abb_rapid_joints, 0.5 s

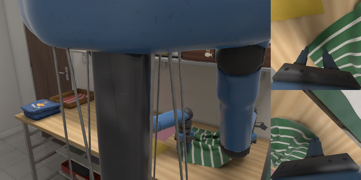R joints 1 18 79 -1 -92 -139, 571 -228 92, 10 -1 -100, -67 -74 -6, 2. L joints -21 16 72 0 -88 -101, 504 53 36, 0 0 -100, 85 -53 0, 48. Torso joints 799. Base. Camera -512 -288 724, 81 51 -30, 53 -85 -2
T_ROB_R: MoveAbsJ [1.2,18.3,78.9,-0.6,-91.6,-139.2], vmax, fine, tool0;
T_ROB_R: g_MoveTo 2.2;
T_ROB_L: MoveAbsJ [-20.9,16.3,72.2,0.2,-88.3,-101.0], vmax, fine, tool0;
T_ROB_L: g_MoveTo 47.8;
Set_torso [799.5];
Set_base [0.0,0.0,0.0];

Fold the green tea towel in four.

T_ROB_R: MoveAbsJ [1.2,18.3,78.9,-0.5,-91.6,-139.2], vmax, fine, tool0;
T_ROB_R: g_MoveTo 0.9;
T_ROB_L: MoveAbsJ [-22.3,15.4,70.8,-0.2,-86.3,-98.1], vmax, fine, tool0;
